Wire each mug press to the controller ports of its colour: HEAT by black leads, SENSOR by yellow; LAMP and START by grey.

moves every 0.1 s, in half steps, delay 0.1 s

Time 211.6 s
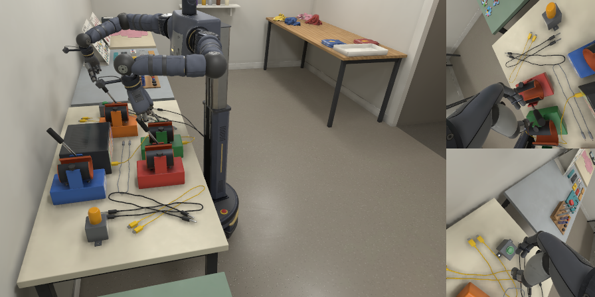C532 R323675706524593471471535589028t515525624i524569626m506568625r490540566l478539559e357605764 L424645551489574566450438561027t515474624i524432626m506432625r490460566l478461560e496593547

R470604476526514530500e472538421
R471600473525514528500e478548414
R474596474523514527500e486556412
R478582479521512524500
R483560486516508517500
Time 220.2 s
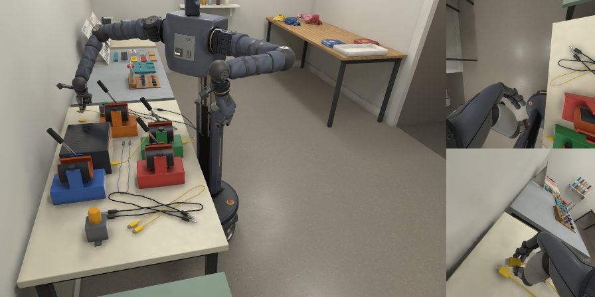C532 R305710694490599498480500598011t514530624i525555626m506557625r490543556l478542551e338609724 L499645545457574552426438527027t515474624i524432626m506432625r490460566l478461560e563594577

R501500528500504500500 L495500498 B500500509
R502500525500504500500 L493500499 B500500508
R502500521 L493500499500502500500 B500500506
R501500517500502500500 L493498499 B500500504
R500500515500504500500 L491498500500502500500
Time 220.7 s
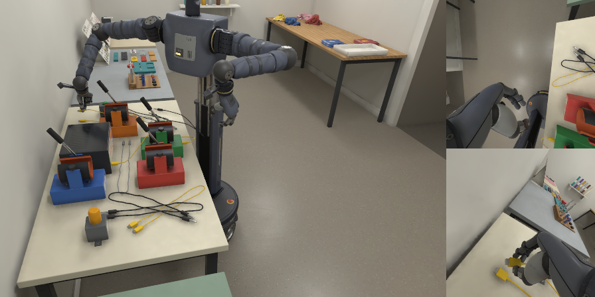C532 R306710696490599498480500598011t514530624i525555626m506557625r490543556l478542551e338608724 L501645545457574551426438526027t515474624i524432626m506432625r490460566l478461560e565593578

R500500511 L491500500
R500500509 L493500499
R501500506 L497500497500502500500
L497500499
R501498502
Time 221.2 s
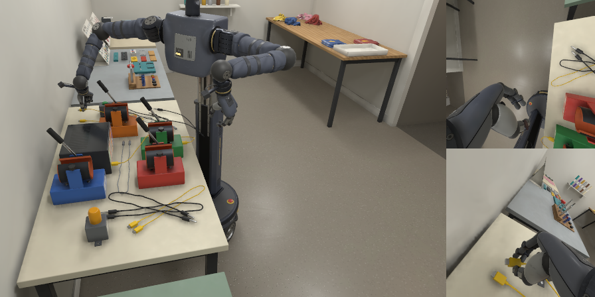C532 R306710698490599498481500598011t514530624i525555626m506557625r490543556l478542551e338607725 L499645545457574552426438527027t515474624i524432626m506432625r490460566l478461560e564593578

hold
hold
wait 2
R500498500 L500498500
Re501506508 Le500508500
Re503512512 Le500516500
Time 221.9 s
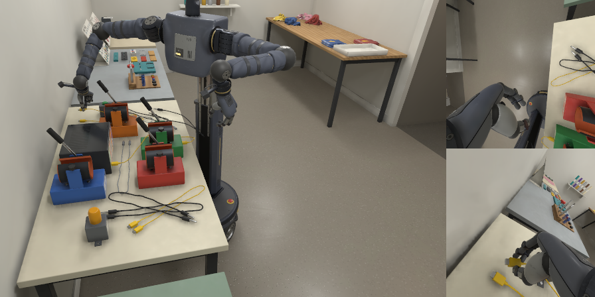C532 R306710698490599498481500598011t514530624i525555626m506557625r490543556l478542551e338607726 L499645545457574552426438527027t515474624i524432626m506432625r490460566l478461560e564593578

Re505516515 Le500522500
Re505516515 Le497522499
Re505520517 Le497526499
R500498500e506522519 Le497528499
Re506524519 Le497528499
